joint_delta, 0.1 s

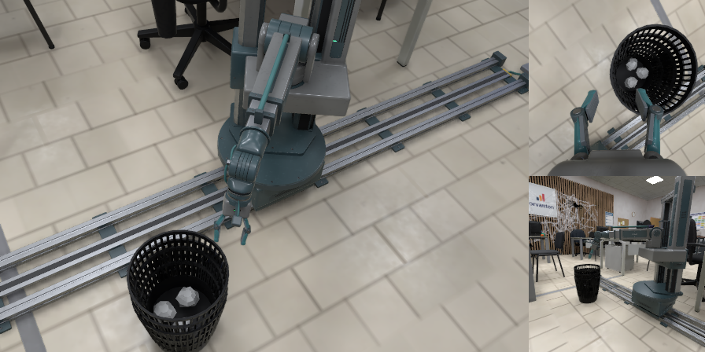R joints 13 88 31 31 -1 -65 166, 643 -143 541, 38 -11 -92, 0 -99 12, 61. Torso joints 280. Base. Camera 1399 -143 1772, -62 6 -78, -2 100 9

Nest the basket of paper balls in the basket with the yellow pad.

R500504499499500496500500 B500500500
